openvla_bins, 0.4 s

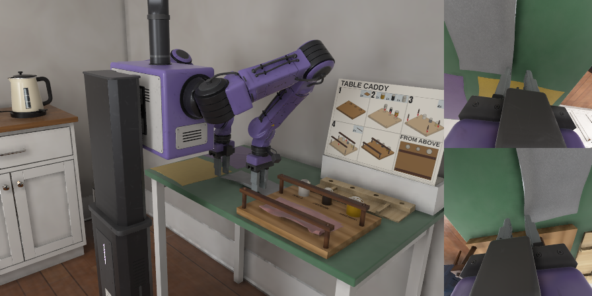R 133 137 1359, -1 95 30, 75 -19 64, 30. L -1 93 1500, -1 96 29, -74 19 -64, 30. Base. Camera 567, 1 -96 -29

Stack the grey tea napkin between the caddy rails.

128 123 126 128 128 128 82 128 122 127 128 128 128 82 128 128 128
